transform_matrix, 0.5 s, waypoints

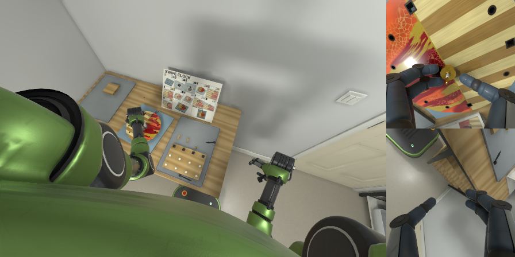R 385 -252 978, 24 35 -91, 52 74 42, 56, tips 0 -37 145, 12 36 147, -12 36 147. L 451 530 900, -3 -3 -100, 67 74 -4, 30, tips 0 24 128, 12 -28 131, -12 -19 129. Base. Camera 95 22 1828, 43 16 -89, 34 -94 0
right matrix: -0.820 0.519 0.240 0.385 0.572 0.742 0.349 -0.252 0.003 0.424 -0.906 0.978; gripper: 0.056; thumb: 0.000 -0.037 0.145; index: 0.012 0.036 0.147; middle: -0.012 0.036 0.147
left matrix: -0.743 0.669 -0.032 0.451 0.670 0.742 -0.031 0.530 0.003 -0.045 -0.999 0.900; gripper: 0.030; thumb: 0.000 0.024 0.128; index: 0.012 -0.028 0.131; middle: -0.012 -0.019 0.129
base: 0.000 0.000 0.000

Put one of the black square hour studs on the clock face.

right matrix: -0.823 0.511 0.246 0.385 0.567 0.741 0.359 -0.252 0.001 0.435 -0.900 0.978
left matrix: -0.745 0.667 -0.027 0.448 0.667 0.744 -0.036 0.530 -0.004 -0.045 -0.999 0.900; gripper: 0.036; thumb: 0.000 0.027 0.129; index: 0.012 -0.026 0.130; middle: -0.012 -0.027 0.131
